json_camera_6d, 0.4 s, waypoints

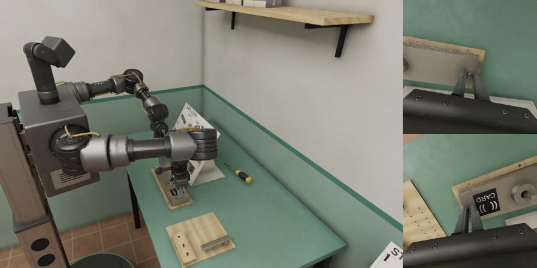R -97 270 1223, -1 88 48, -31 -46 83, 8. L -208 150 1438, -1 88 48, -36 -45 82, 18. Base. Camera 874, 1 -88 -48
{"right": {"position": [-0.097, 0.270, 1.223], "rotation": [-0.952, 0.140, -0.272, -0.305, -0.463, 0.832], "gripper": 0.008}, "left": {"position": [-0.208, 0.150, 1.438], "rotation": [-0.935, 0.165, -0.315, -0.355, -0.448, 0.820], "gripper": 0.018}, "base": [0.000, 0.000, 0.000]}

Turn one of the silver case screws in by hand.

{"right": {"position": [-0.097, 0.271, 1.223], "rotation": [-0.952, 0.138, -0.272, -0.305, -0.461, 0.833], "gripper": 0.000}, "left": {"position": [-0.207, 0.152, 1.439], "rotation": [-0.935, 0.165, -0.314, -0.354, -0.449, 0.820], "gripper": 0.018}, "base": [0.000, 0.000, 0.000]}
